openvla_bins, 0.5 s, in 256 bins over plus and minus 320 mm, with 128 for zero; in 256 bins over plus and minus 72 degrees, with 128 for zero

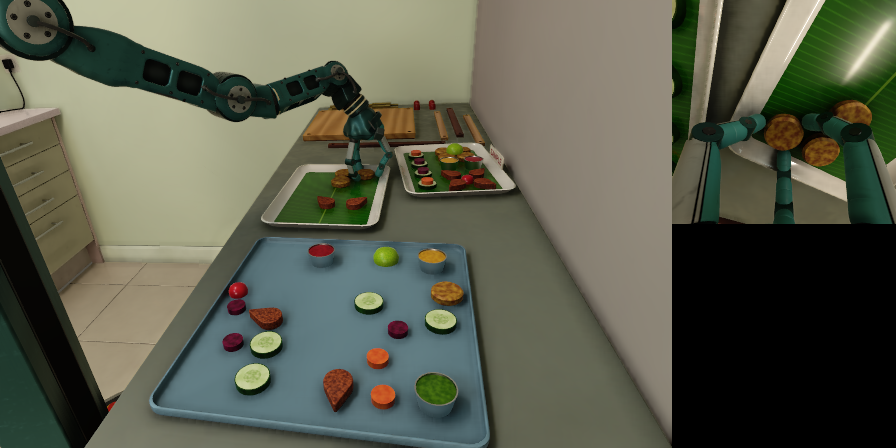R 74 -134 1140, 7 89 46, -98 -2 17, 50, tips 0 -34 152, 29 17 152, -29 17 152. Base. Camera 427, -6 -89 -46

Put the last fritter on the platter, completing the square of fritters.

128 122 125 128 128 128 92 128 127 128 128 128 128 128 128 128 128 128 128
